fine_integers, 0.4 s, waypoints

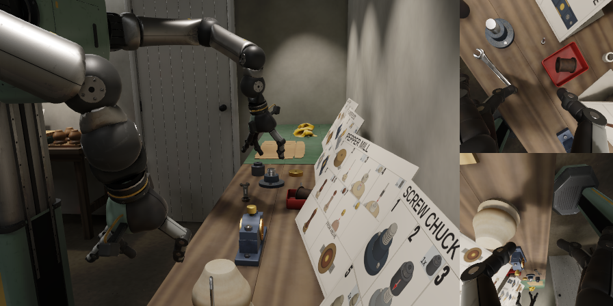R 424 -323 141, -1 43 -90, -100 0 1, 67, tips 0 -43 141, 23 102 129, 0 41 143, -23 102 130. L 561 333 174, 19 25 -95, 81 -59 0, 70, tips 0 44 145, 23 -102 129, 0 -43 146, -23 -100 132. Base. Camera 676 -868 435, -20 96 -21, 98 19 -4
42374,-32301,14134,-19775,19821,4506,6670,0,-4325,14132,2303,10237,12945,0,4115,14281,-2303,10187,12988,56097,33285,17390,-26489,-13432,-4241,6979,0,4447,14489,2303,-10193,12905,0,-4302,14643,-2303,-9952,13194,0,0,0

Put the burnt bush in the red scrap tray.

42429,-32319,14166,-19775,19826,4508,6617,0,-4345,14065,2303,10264,12932,0,4104,14290,-2303,10360,12803,54585,33336,18016,-26463,-13283,-4113,7067,0,4467,14484,2303,-10146,12981,0,-4289,14640,-2303,-10354,12793,8,15,2
